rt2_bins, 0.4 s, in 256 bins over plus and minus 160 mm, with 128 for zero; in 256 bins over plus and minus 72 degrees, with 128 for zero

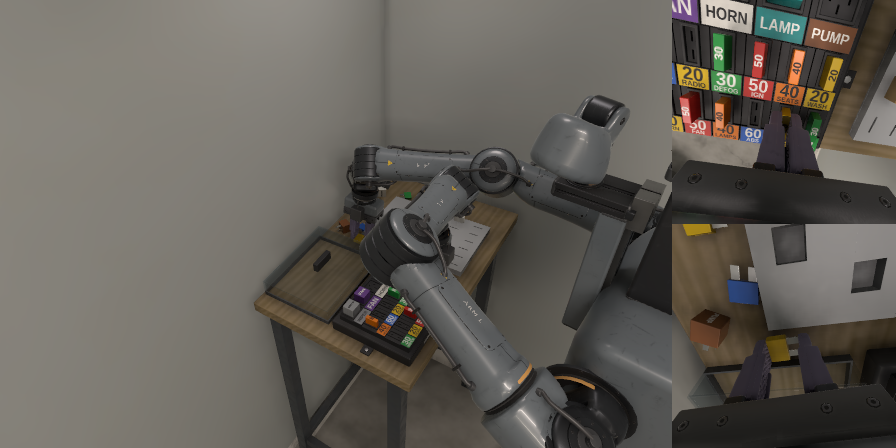R 694 -145 32, 4 11 -99, -99 -16 -5, 32. L 437 -84 71, 0 0 -100, 11 -99 0, 8. Base. Camera 21 652 948, 53 -55 -64, -76 -65 -7

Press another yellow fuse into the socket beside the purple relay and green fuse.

0 98 103 149 128 130 128 179 128 128 120 128 128 128 255 128 128 128
